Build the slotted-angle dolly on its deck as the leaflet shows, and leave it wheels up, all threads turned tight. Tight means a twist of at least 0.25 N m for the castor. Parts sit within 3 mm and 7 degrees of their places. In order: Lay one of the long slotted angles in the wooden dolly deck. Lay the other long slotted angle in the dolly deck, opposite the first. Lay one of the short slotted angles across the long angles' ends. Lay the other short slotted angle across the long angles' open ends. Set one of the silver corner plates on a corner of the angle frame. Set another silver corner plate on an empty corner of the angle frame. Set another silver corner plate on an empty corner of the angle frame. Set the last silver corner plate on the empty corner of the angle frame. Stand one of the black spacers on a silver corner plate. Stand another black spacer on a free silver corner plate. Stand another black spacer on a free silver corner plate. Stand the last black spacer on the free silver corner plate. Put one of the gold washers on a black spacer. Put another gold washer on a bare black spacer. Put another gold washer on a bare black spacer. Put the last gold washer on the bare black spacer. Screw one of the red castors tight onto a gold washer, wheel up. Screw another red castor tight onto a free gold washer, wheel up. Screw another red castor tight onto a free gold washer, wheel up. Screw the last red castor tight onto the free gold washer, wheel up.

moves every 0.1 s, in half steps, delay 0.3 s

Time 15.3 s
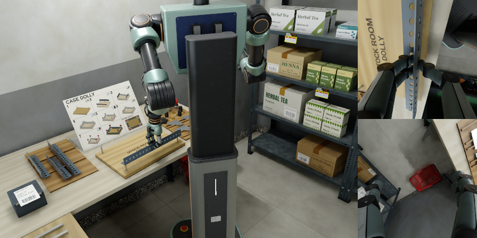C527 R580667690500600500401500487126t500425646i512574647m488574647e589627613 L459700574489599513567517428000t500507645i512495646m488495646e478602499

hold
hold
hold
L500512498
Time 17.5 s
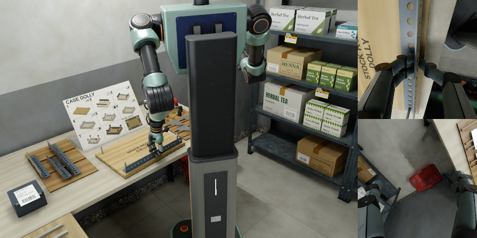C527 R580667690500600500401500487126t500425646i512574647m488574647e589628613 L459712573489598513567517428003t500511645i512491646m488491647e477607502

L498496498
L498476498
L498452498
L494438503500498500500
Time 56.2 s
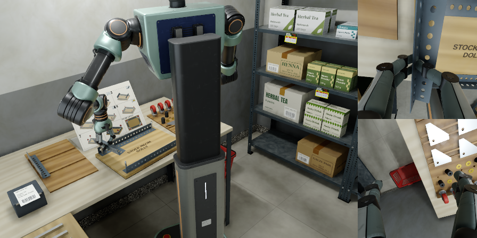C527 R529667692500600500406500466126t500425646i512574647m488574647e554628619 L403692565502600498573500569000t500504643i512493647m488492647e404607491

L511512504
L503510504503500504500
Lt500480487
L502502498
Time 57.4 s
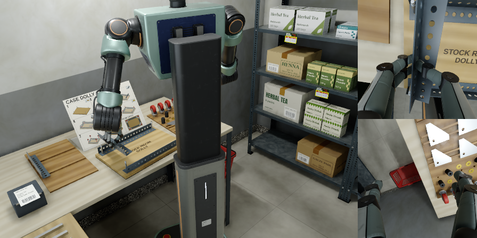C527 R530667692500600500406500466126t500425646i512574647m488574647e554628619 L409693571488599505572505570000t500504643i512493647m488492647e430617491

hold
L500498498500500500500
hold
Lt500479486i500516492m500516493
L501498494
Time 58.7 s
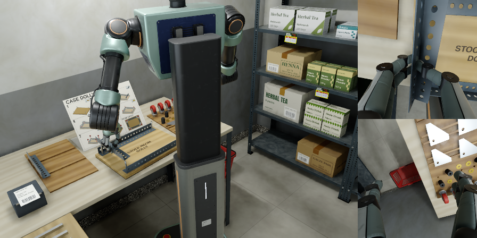C527 R530667692500600500406500466126t500425646i512574647m488574647e554628619 L407695563485599501571510570000t500503643i512493647m488491647e429614488

hold
L502500500
hold
hold
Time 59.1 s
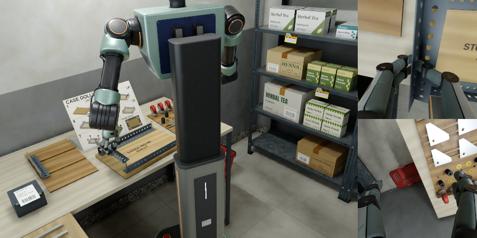C527 R529667692500600500406500466126t500425646i512574647m488574647e554627619 L407697561484599499570512570000t500503642i512493647m488491647e429614487

hold
hold
hold
L502498498
L502502498
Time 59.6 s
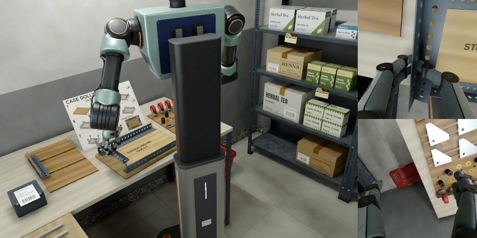C527 R529667692500600500406500466126t500425646i512574647m488574647e554628619 L407698561484599499570512570000t500503642i512492647m488491647e429614487

L502506498
L502508500
L502508498
L502510498
L502510498
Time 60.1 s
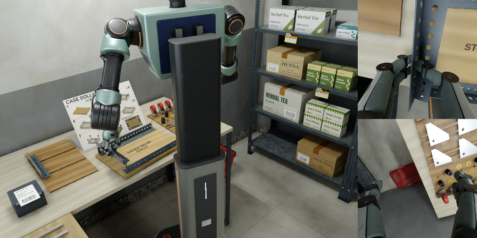C527 R529667692500600500406500466126t500425646i512574647m488574647e554628619 L407699561484599499570512570000t500503642i512492647m488491647e430614487

L500510498
L500510498
L502510500t500481488i500518492m500518492
L502510500
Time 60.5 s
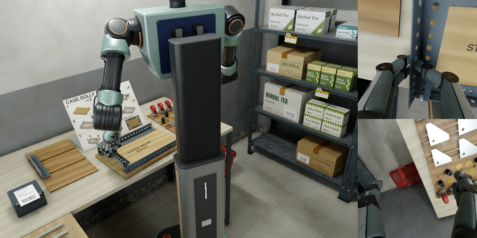C527 R530667692500600500406500466126t500425646i512574647m488574647e554628619 L407701561483599499570512570000t500502642i512492647m488491648e431615488

L502508500
Lt500483489i500520490m500519491
hold
hold
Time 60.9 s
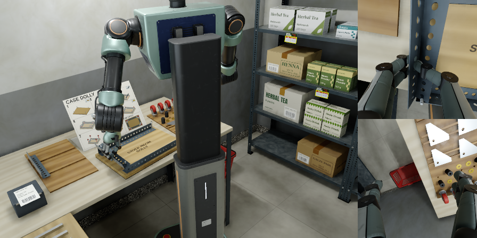C527 R529667692500600500406500466126t500425646i512574647m488574647e554628619 L407704561484599499570512570000t500501641i512491648m488490648e433616489

L502512498
L502528500
L502532500
L502526500
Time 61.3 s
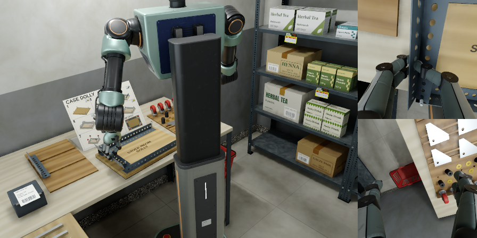C527 R529667692500600500406500466126t500425646i512574647m488574647e554628619 L407705561484599499570512570000t500501641i512491648m488491648e433617490

L502516500
hold
hold
hold
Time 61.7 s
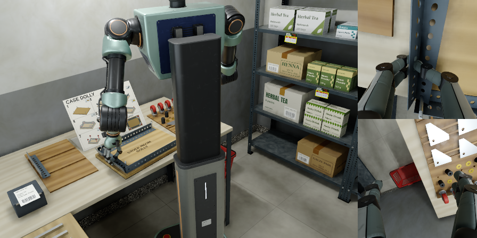C527 R529667692500600500406500466126t500425646i512574647m488574647e554627619 L407711561484599499570512570000t500501641i512491648m488490648e435619492

Lt500491496i500511496m500510496
Lt500501500i500501500m500501500
Lt500502500i500499500m500499500
Lt500503500i500498500m500498500
L502500498t500503499i500496499m500497499
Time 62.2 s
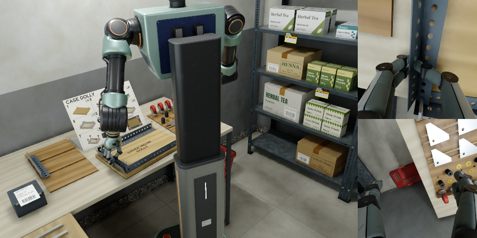C527 R529667692500600500406500466126t500425646i512574647m488574647e554627619 L407711561484599499570512570000t500501642i512490648m488490648e435619492

Lt500509501i500492499m500493499
Lt500513503i500494499m500494499
Lt500514504i500497499m500497499
Lt500507503
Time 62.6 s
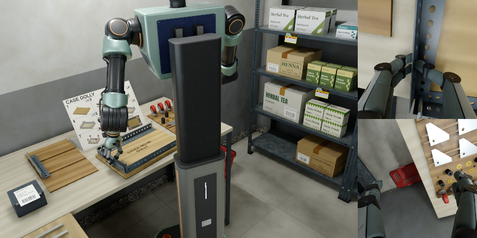C527 R530667692500600500406500466126t500425646i512574647m488574647e554627619 L407711561484599499570512570001t500505641i512488648m488487648e436619492

Lt500502501
L500484498m500501500
L500458498t500499500
L492440499
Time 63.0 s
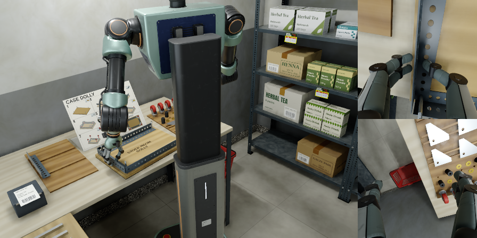C527 R530667692500600500406500466126t500425646i512574647m488574647e554628619 L407711561484599499570512570018t500518645i512484647m488483647e436619492

L476432500500500498500
L449448499499500496500
L421478500499502494500
L413498502
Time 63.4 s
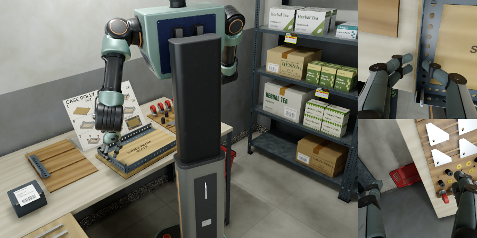C527 R530667692500600500406500466126t500425646i512574647m488574647e554628619 L406702561484599499570512570016t500517645i512484647m488484647e432616489

L429504503501502496500
L460502501502502498500
hold
hold
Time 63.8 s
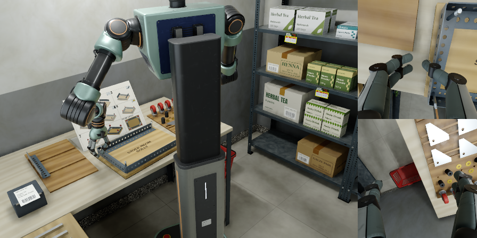C527 R529667692500600500406500466126t500425646i512574647m488574647e554627619 L391698561487599499571510570016t500517645i512484647m488484647e407607490

L504498497
hold
L500500498 B502504500
B507515500
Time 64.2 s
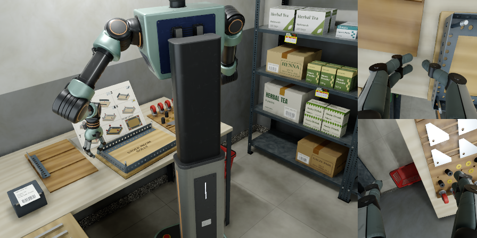C527 R530667692500600500406500466126t500425646i512574647m488574647e554628619 L387698562488599500572509569016t500517645i512484647m488484647e400604491

B514530499
B519540498
B520542498
B516534499
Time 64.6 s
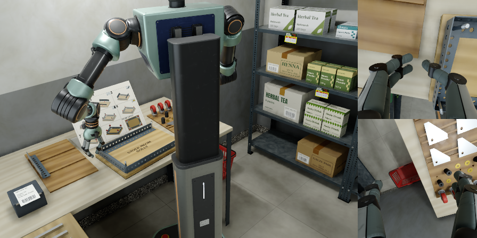C527 R527668692499600500406499466126t500425646i512574647m488574647e552627619 L384698562487599500572510569016t500517645i512484647m488484647e398604491

B510520500
hold
hold
hold
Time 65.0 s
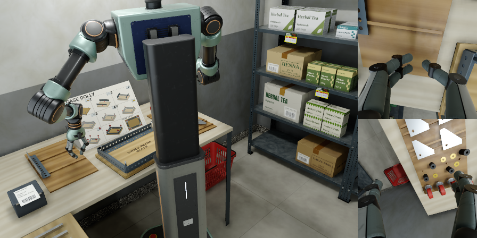C527 R505667694501600500406501466126t500425646i512574647m488574647e532628621 L362700564489599500572508569016t500517645i512484647m488484647e378604494

hold
hold
hold
hold
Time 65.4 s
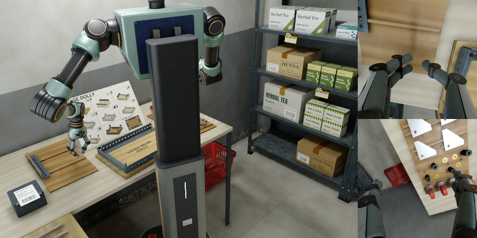C527 R511668694500600500406499466126t500425646i512574647m488574647e534628621 L368698564487599500572510569016t500517645i512484647m488484647e379604494

hold
hold
hold
L469498500500502498500
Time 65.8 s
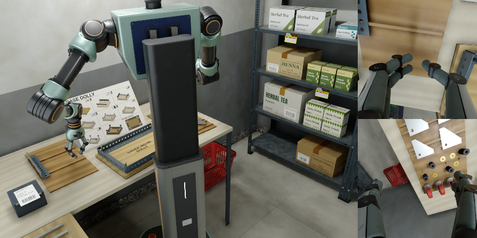C527 R507667694500600500406500466126t500425646i512574647m488574647e533627621 L364699564488599500572509569016t500517645i512484647m488484647e379604494

L431500501499502496500
L401500504501502494500
L387498505501504494500
L381496504501504494500
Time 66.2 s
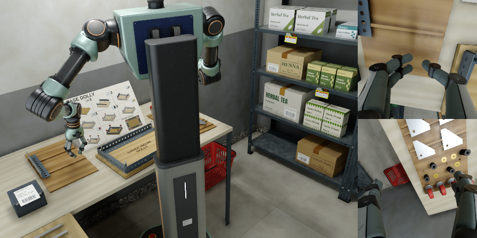C527 R509667694500600500406500466126t500425646i512574647m488574647e533628621 L361698564488599499573509568016t500517645i512484647m488484647e376603495

R504498497 L380494502501504494500
L382494501501504494500
L385496503501506494500
L393498503499506494500
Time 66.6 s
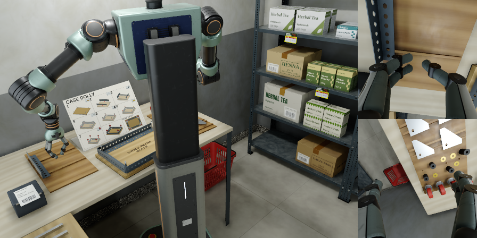C527 R508667694500600500406500466126t500425646i512574647m488574647e533628621 L337699565494600500575505566016t500517645i512484647m488484647e361594502

L405500501499504496500
L435508500500502498500
L465514498
L489510498500502500500
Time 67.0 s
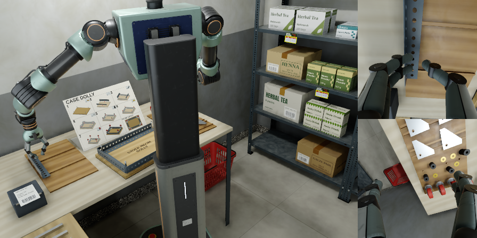C527 R508667694500600500406500466126t500425646i512574647m488574647e533628621 L313698566499600500577501564016t500517645i512484647m488484647e358597512

hold
hold
hold
hold
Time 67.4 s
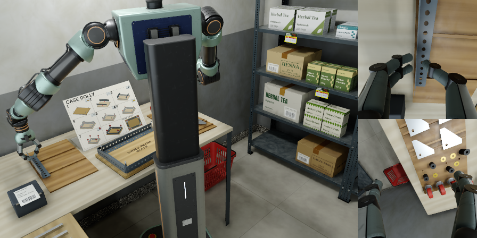C527 R508667694500600500406500466126t500425646i512574647m488574647e533628621 L306701566501600500578499563016t500517645i512484647m488484647e358603520

hold
hold
L504496499
hold
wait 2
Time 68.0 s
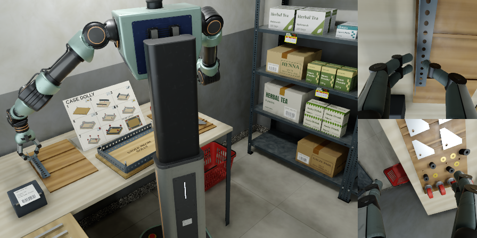C527 R508667694500600500406500466126t500425646i512574647m488574647e533628621 L306701566500600500578500563016t500517645i512484647m488484647e358603520

L500524498
L500550498500498500500
L502558500
L502544500
L504524499
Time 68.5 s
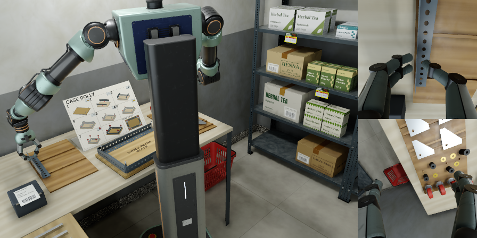C527 R508667694500600500406500466126t500425646i512574647m488574647e533628621 L306702566500600500578500563016t500517645i512484647m488484647e359605521

hold
hold
hold
hold
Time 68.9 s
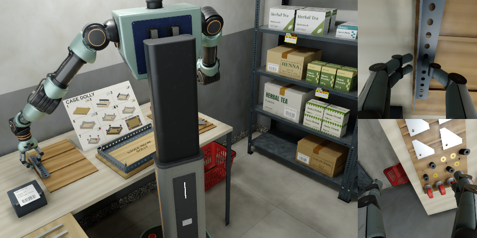C527 R508667694500600500406500466126t500425646i512574647m488574647e533628621 L306713566500600500577500563016t500517645i512484647m488484647e362611529

hold
Lt500496501i500506500m500506500
Lt500496501
Lt500495500i500506500
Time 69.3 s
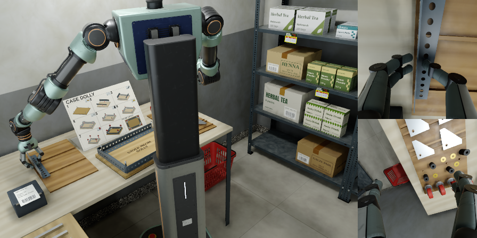C527 R508667694500600500406500466126t500425646i512574647m488574647e533628621 L306713566500600500577500563016t500517645i512484647m488484647e362611529

Lt500494500i500506500m500506500
Lt500494500i500506500m500506500
Lt500494500i500506500m500506500
Lt500498499i500503499m500502499
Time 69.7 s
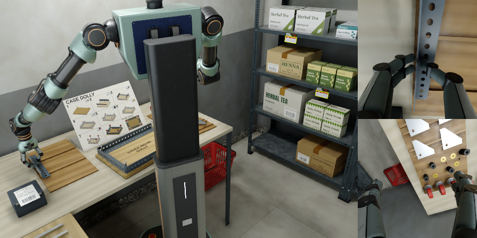C527 R508667694500600500406500466126t500425646i512574647m488574647e533628621 L306712566500600500577500563005t500512646i512490647m488490647e362611529

Lt500490495i500508496m500508496
L502500498t500482489i500514492m500514492
Lt500478487i500516491m500517491
L508488499500506500500
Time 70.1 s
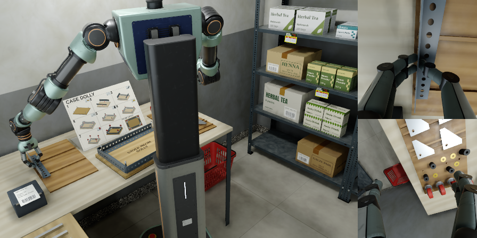C527 R508667694500600500406500466126t500425646i512574647m488574647e533628621 L306712566500600500577500563000t500509646i512493647m488493647e362611529

L520470496500514500500t500479488i500516492m500517492
L544456494500532502500
L575452490500554502500
L599456494500572500500
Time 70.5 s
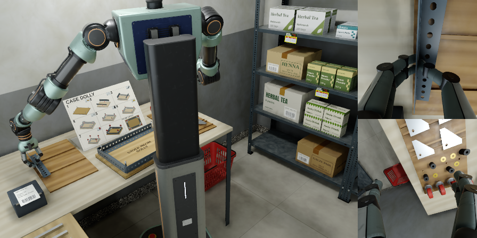C527 R508667694500600500406500466126t500425646i512574647m488574647e533628621 L307711566500600500580500560000t500507645i512495646m488494646e362610525

L608456500500582498500
L601458520500584498500
L594456546500586498500
L579458565500582498500
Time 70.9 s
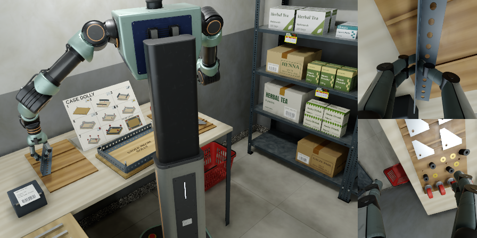C527 R508667694500600500406500466126t500425646i512574647m488574647e533628621 L323703565499600500597501524000t500507645i512495646m488495646e361601511

L568462571500576498500
L554466563500562500500
L539474548502546500500
L525482528502528500500
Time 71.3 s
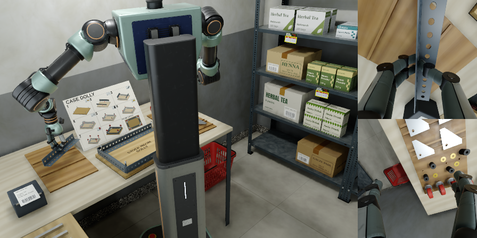C527 R508667694500600500406500466126t500425646i512574647m488574647e533628621 L341695575500600500593500464000t500507645i512495646m488495646e361598507

L512490512500512498500
hold
hold
hold
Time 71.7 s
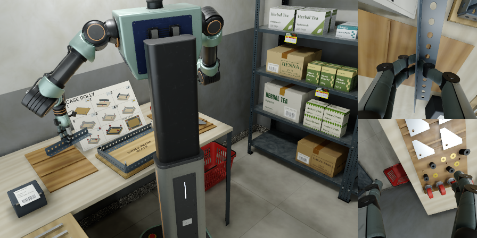C527 R508667694500600500406500466126t500425646i512574647m488574647e533628621 L348690584499600500578501438000t500507645i512495646m488495646e365605510

B499498497
B497489489
B492475475
B487462462
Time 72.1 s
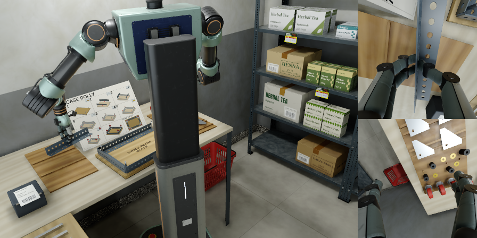C527 R508667694500600500406500466126t500425646i512574647m488574647e533628621 L348690584500600500578500438000t500507645i512495646m488495646e366606511

B483452451
B480444443
L506494497500500502500 B479440439
B480443441
